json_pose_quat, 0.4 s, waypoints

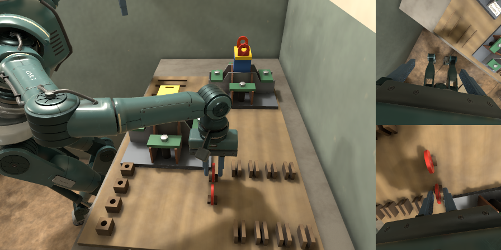R 437 -545 45, 1 0 -100, -88 47 -1, 24. L 375 76 327, 0 0 -100, -11 -99 0, 110. Base. Camera 227 -968 549, 27 75 -60, 93 -37 -5
{"right": {"position": [0.437, -0.545, 0.045], "rotation": [0.002, -0.516, 0.857, -0.003], "gripper": 0.024}, "left": {"position": [0.375, 0.076, 0.327], "rotation": [0.000, -0.998, 0.055, -0.001], "gripper": 0.110}, "base": [0.000, 0.000, 0.000]}

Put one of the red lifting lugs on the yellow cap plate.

{"right": {"position": [0.437, -0.545, 0.043], "rotation": [0.001, -0.515, 0.857, -0.003], "gripper": 0.000}, "left": {"position": [0.375, 0.076, 0.326], "rotation": [0.000, -0.999, 0.050, 0.000]}, "base": [-0.001, 0.000, 0.000]}
